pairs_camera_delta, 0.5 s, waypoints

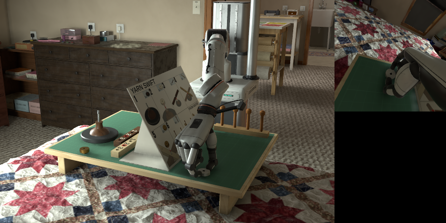R 117 203 1259, 13 97 18, -66 22 -71, 17, tips 24 38 154, 25 93 156, 9 61 95, -14 58 85, -30 58 76. Base. Camera 1348, 0 -95 -30

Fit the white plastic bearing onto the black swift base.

position x=-71 y=-179 z=-7 rotation rx=+0.3 ry=+4.1 rz=+1.3 grip=-15 thumb thumb_x=+0 thumb_y=+3 thumb_z=+0 index index_x=+1 index_y=-3 index_z=-1 middle middle_x=+0 middle_y=+2 middle_z=-4 ring ring_x=-1 ring_y=+2 ring_z=-3 little little_x=+1 little_y=+0 little_z=-1
